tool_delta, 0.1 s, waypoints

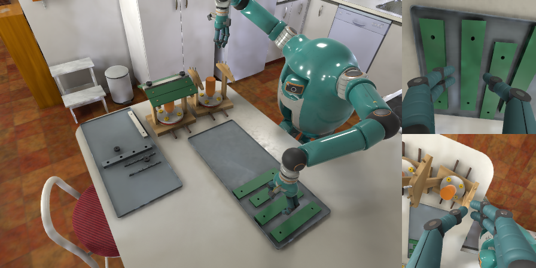R 96 556 1228, 0 100 1, 59 -1 81, 3, tips 0 -11 145, 12 10 147, -12 10 146. L 283 825 502, 1 100 -2, -58 2 82, 51, tips 0 34 145, 12 -34 146, -12 -33 147. Base. Camera 874, 0 69 72, 100 0 0

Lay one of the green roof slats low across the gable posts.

R500500500500500500501t500500500i500500500m500500500 L499486517507500501499t500500500i500500500m500500500
